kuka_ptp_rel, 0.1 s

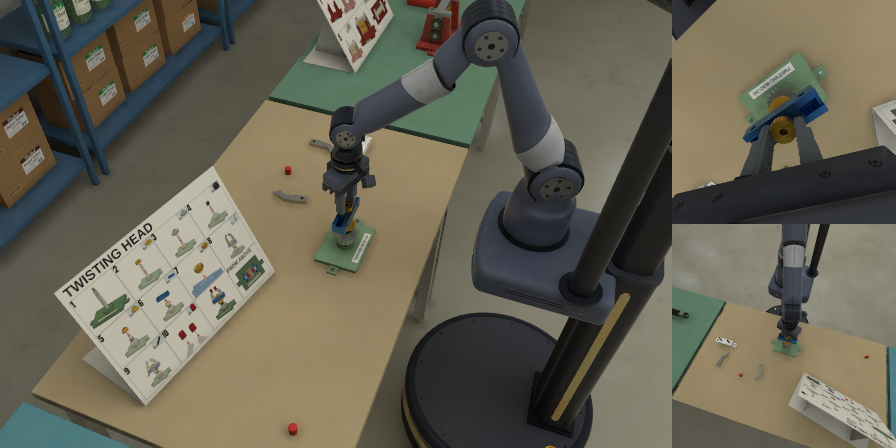R joints -16 36 91 0 53 35, 483 120 145, 0 0 -100, 33 94 0, 27. Torso joints 590. Base. Camera 152 1077 1152, 24 -64 -73, -94 -35 0

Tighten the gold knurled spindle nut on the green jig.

PTP_REL {A1 0.04, A2 -0.05, A3 0.10, A4 -0.02, A5 -0.12, A6 12.68}
GRIP(0.0)
